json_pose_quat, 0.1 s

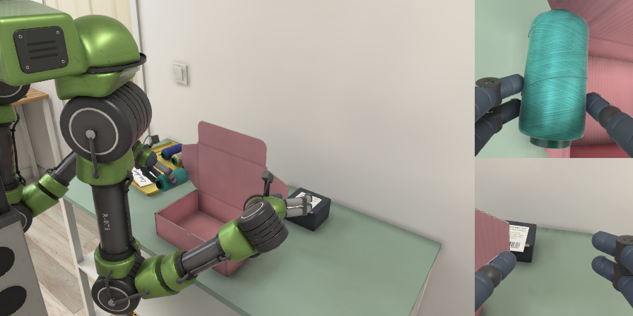R 440 -392 1052, 97 -4 -24, 2 -97 24, 64, tips 0 -41 145, 12 40 147, -12 40 147. L 424 53 949, 48 -27 -83, -3 -95 30, 49, tips 0 33 146, 12 -32 147, -12 -33 146. Base. Camera -256 -760 1553, 71 55 -45, 62 -78 2
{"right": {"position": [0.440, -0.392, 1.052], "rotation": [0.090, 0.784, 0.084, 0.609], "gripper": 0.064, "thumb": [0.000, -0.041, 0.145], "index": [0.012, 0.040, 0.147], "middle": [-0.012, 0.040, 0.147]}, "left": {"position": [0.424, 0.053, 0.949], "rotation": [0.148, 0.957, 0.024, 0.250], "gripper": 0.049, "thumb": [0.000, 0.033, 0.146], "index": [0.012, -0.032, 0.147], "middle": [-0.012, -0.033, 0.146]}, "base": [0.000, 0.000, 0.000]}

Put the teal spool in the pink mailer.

{"right": {"rotation": [0.090, 0.784, 0.084, 0.608], "thumb": [0.000, -0.041, 0.146]}, "left": {"position": [0.422, -0.027, 0.943], "rotation": [0.163, 0.959, 0.026, 0.233], "gripper": 0.034, "thumb": [0.000, 0.026, 0.145], "index": [0.012, -0.026, 0.146], "middle": [-0.012, -0.027, 0.145]}}
